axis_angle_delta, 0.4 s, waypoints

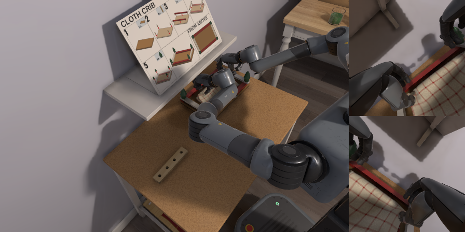R 730 -179 94, 19 3 -98, 97 16 19, 34, tips 17 22 123, 26 72 124, 6 72 125, -13 41 67. L 698 2 94, 19 5 -98, -97 -16 -19, 34, tips 17 -22 124, 26 -72 125, 6 -72 124, -13 -40 67. Base. Camera -42 614 1058, 55 -32 -77, -59 -80 -9

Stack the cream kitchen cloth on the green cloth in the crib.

right position: -0.1 0.0 0.4; rotation: -0.82 0.58 -0.01 0.4; gripper: 3.3; thumb: 0.0 0.0 0.0; index: 0.0 0.0 0.0; middle: 0.0 0.0 0.0; ring: 0.0 0.0 0.0
left position: -0.1 0.0 0.4; gripper: 3.4; thumb: 0.0 0.0 0.0; index: 0.0 0.0 0.0; middle: 0.0 0.0 0.0; ring: 0.0 0.0 0.0
base: 0.0 0.0 0.0
